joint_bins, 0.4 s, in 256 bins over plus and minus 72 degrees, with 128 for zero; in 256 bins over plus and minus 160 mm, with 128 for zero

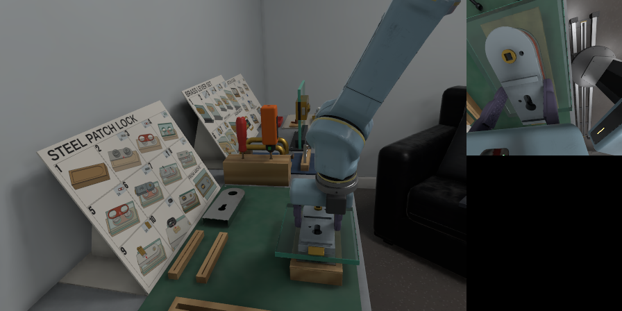R joints 2 26 -4 124 -26 28 -116, 488 -72 65, 11 -17 -98, -87 -49 -1, 60. Torso joints 507. Base. Camera 231 416 403, 68 -65 -34, -71 -70 -8

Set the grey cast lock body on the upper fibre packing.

128 129 128 128 128 127 129 177 128 128 128 128
